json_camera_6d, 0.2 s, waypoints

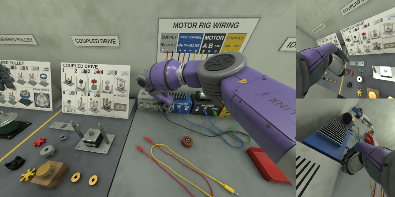R 95 68 576, 0 80 60, 98 12 -16, 13, tips 14 32 123, 23 61 125, 7 59 125, -10 43 56. L -368 -26 247, 0 80 59, 43 53 -73, 23, tips 15 -28 125, 24 -66 125, 6 -66 125, -10 -41 66. Base. Camera 443, 0 -80 -59
{"right": {"position": [0.095, 0.068, 0.576], "rotation": [0.198, -0.584, 0.787, 0.980, 0.119, -0.159], "gripper": 0.013, "thumb": [0.014, 0.032, 0.123], "index": [0.023, 0.061, 0.125], "middle": [0.007, 0.059, 0.125], "ring": [-0.010, 0.043, 0.056]}, "left": {"position": [-0.368, -0.026, 0.247], "rotation": [0.901, -0.260, 0.348, 0.434, 0.534, -0.726], "gripper": 0.023, "thumb": [0.015, -0.028, 0.125], "index": [0.024, -0.066, 0.125], "middle": [0.006, -0.066, 0.125], "ring": [-0.010, -0.041, 0.066]}, "base": [0.000, 0.000, 0.000]}

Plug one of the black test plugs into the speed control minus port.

{"right": {"position": [0.095, 0.067, 0.576], "rotation": [0.201, -0.583, 0.787, 0.980, 0.121, -0.161], "gripper": 0.000, "thumb": [0.015, 0.037, 0.124], "index": [0.024, 0.056, 0.125], "middle": [0.007, 0.052, 0.126], "ring": [-0.010, 0.040, 0.066]}, "left": {"position": [-0.368, -0.026, 0.246], "rotation": [0.901, -0.260, 0.348, 0.434, 0.534, -0.726], "gripper": 0.024, "thumb": [0.015, -0.027, 0.125], "index": [0.024, -0.066, 0.126], "middle": [0.006, -0.066, 0.125], "ring": [-0.010, -0.041, 0.066]}, "base": [0.000, 0.000, 0.000]}
